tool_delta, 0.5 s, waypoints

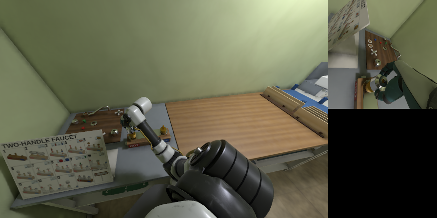R -203 526 414, -1 100 0, -91 -1 41, 44, tips 15 18 124, 23 77 125, 6 76 125, -10 43 56, -22 42 51. Base. Head -48 42. Camera 689, 0 67 74, 100 0 0

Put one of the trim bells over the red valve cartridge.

R500500530500500500485t501512498i499494499m500496499r500500500l500500500 B500500500 E501500
